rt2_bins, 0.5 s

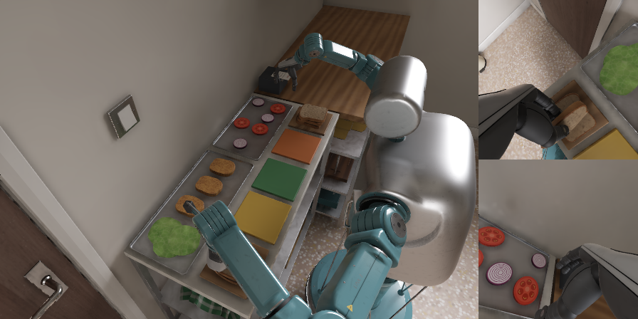R 558 -386 145, 0 0 -100, 94 -33 0, 78, tips 15 0 124, 21 93 126, 4 94 125. L 427 383 138, 5 -71 -70, 5 -70 71, 1, tips 15 -39 123, 21 -55 124, 4 -56 124. Base. Camera 198 718 864, 34 -62 -71, -90 -44 -4

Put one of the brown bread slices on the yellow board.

0 128 128 128 128 128 128 46 128 128 128 128 128 128 128 128 128 129 118 147 128 128 128 255 128 131 129 129 126 129 128 127 129 128 128 128
